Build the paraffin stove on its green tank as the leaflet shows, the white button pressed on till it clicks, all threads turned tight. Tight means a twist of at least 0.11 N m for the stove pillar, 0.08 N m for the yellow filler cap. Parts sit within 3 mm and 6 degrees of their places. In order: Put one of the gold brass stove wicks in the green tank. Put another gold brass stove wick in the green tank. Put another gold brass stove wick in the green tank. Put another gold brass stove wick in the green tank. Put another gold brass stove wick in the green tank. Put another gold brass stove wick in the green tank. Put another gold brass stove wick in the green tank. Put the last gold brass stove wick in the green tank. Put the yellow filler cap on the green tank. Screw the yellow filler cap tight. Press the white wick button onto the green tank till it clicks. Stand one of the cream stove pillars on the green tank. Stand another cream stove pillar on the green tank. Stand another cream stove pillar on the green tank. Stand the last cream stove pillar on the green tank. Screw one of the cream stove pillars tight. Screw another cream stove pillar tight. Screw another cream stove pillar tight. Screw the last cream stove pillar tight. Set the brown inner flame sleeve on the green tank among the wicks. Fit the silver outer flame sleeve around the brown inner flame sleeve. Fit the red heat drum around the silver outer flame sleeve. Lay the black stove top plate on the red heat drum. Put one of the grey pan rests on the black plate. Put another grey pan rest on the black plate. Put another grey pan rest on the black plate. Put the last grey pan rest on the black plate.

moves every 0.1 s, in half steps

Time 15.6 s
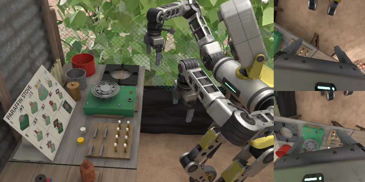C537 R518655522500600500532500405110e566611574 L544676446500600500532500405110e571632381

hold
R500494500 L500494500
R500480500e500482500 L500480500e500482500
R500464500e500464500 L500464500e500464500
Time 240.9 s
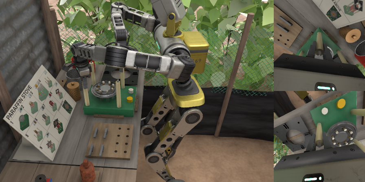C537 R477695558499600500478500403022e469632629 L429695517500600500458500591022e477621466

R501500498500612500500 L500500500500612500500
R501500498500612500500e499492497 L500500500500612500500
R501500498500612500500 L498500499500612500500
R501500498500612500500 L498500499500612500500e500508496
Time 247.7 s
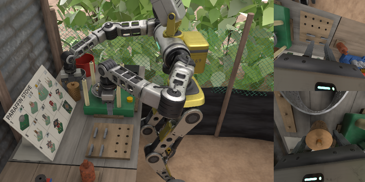C537 R404725551499600500597501522074e459650593 L469683456500600500494500400034e525634411

hold
hold
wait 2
R500472500500500500504
R503440499
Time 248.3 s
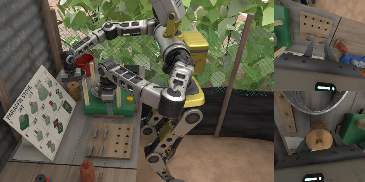C537 R404723551499600500597500523071e459648594 L469683456500600500494500400034e525634411

R507412500
R514400497
R528396493
R542400488
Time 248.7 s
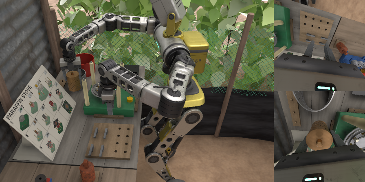C537 R407702550499600500597501522071e459637599 L469683456500600500494500400034e525634411

R562414484499500497500
R578430480
R592452477e514454530
R600472475
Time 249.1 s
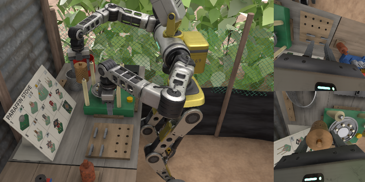C537 R423687545500600500597500523071e462625606 L469683456500600500494500400034e525634411

R604488472
R604496472
R596502474
R582510478
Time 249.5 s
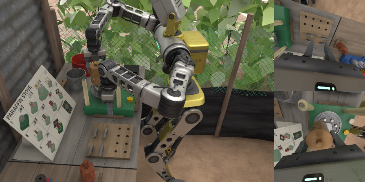C537 R443685540500600500597500522071e464621609 L469683456500600500494500400034e525634411

R554516484
R529520492
R511514497
R503504499
